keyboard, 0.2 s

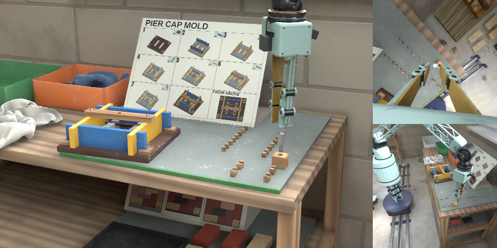R 229 464 1376, -1 100 0, 24 0 -97, 36. Base. Camera 603, -1 33 94, 100 2 0

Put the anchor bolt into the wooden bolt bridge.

> d1 f3 s1
